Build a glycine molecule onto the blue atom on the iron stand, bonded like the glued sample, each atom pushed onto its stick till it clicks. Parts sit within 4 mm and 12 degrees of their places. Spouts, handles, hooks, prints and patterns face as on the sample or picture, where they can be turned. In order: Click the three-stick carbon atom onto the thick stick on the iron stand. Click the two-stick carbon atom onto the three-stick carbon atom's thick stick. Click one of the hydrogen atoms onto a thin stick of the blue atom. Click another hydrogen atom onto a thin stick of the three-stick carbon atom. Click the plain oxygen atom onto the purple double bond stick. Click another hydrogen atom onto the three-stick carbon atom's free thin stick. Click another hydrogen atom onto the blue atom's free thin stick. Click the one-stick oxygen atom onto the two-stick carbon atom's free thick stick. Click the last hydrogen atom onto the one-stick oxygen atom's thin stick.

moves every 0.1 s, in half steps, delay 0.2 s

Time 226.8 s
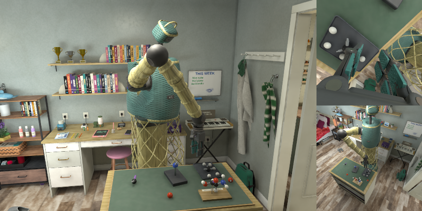C514 R561658573500600500446500584039e499505537

hold
R506506494
R516514486
R527528472
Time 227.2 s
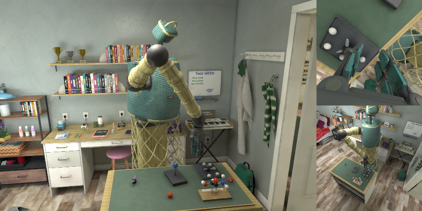C514 R562658572500600500446500584039e499505537

R535538461
R540542455
R540542457499500498500
R529532467
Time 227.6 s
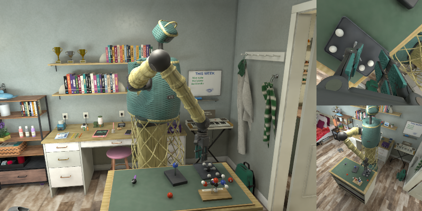C514 R569666564499600500446499584039e502514535

R518520479
R508508491
hold
R500498500
